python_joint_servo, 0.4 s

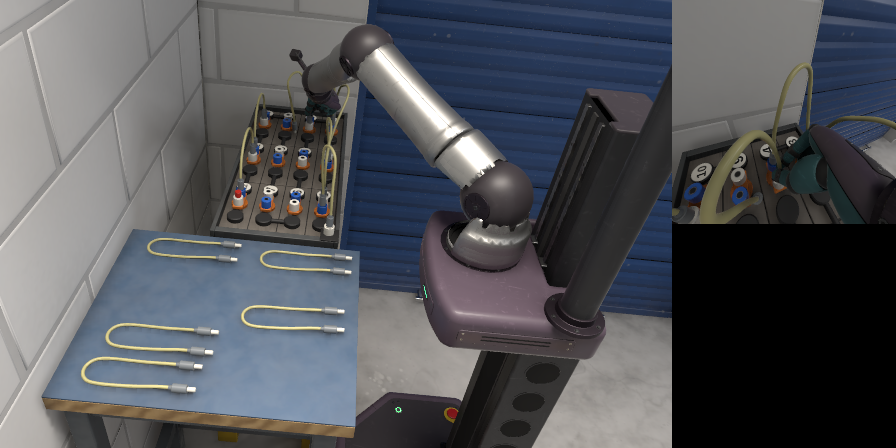R joints 45 68 -25 58 -25 23 114, 408 -680 71, 40 -34 -85, -65 -76 0, 0, tips 17 38 126, 17 54 126, 7 45 63, -10 43 56, -22 42 51. Torso joints 717. Base. Camera 332 763 792, -2 -79 -61, -100 -5 9
arm.servo_j([0.791, 1.191, -0.445, 1.017, -0.434, 0.397, 1.986])
arm.gripper.move(0.000)
arm.move_thumb(0.017, 0.038, 0.126)
arm.move_index(0.017, 0.054, 0.126)
arm.move_middle(0.007, 0.045, 0.063)
arm.move_ring(-0.010, 0.043, 0.056)
arm.move_little(-0.022, 0.042, 0.051)
torso.move(0.717)
base.move(0.000, 0.000, 0.000)

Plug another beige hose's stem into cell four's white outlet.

arm.servo_j([0.790, 1.190, -0.445, 1.019, -0.434, 0.397, 1.985])
arm.move_thumb(0.017, 0.063, 0.116)
arm.move_index(0.020, 0.031, 0.117)
arm.move_middle(0.006, 0.045, 0.064)
arm.move_ring(-0.010, 0.043, 0.055)
